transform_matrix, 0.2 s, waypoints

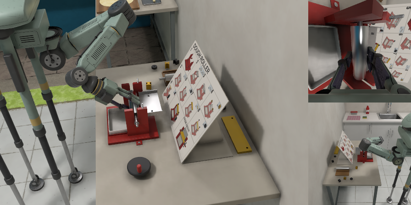R 543 -293 97, 77 0 -64, 64 0 77, 39. Base. Camera 532 -1299 889, 8 78 -62, 99 -14 -5
matrix: 0.001 0.642 0.766 0.543 1.000 0.000 -0.001 -0.293 0.000 0.766 -0.642 0.097; gripper: 0.039
base: 0.000 0.000 0.000

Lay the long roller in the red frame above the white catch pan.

matrix: 0.000 0.643 0.766 0.542 1.000 0.000 -0.001 -0.292 -0.001 0.766 -0.643 0.080; gripper: 0.029
